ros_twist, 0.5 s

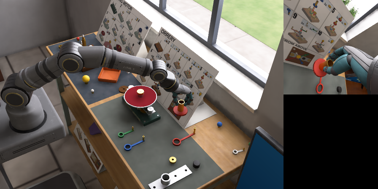R 626 -275 149, 0 0 -100, 92 -40 0, 19, tips 13 23 104, 20 54 105, 6 55 106. Base. Camera -3 -1008 1043, 38 64 -66, 86 -51 0

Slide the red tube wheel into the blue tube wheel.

twist: {linear: {x: -0.023, y: 0.124, z: 0.031}, angular: {x: 0.00, y: 0.00, z: 0.20}}
gripper: {position: 0.004}
thumb: {thumb_x: 0.000, thumb_y: 0.000, thumb_z: 0.000}
index: {index_x: 0.000, index_y: 0.000, index_z: 0.000}
middle: {middle_x: 0.000, middle_y: 0.000, middle_z: 0.000}
cmd_vel: {linear: {x: 0.000, y: 0.000}, angular: {z: 0.000}}
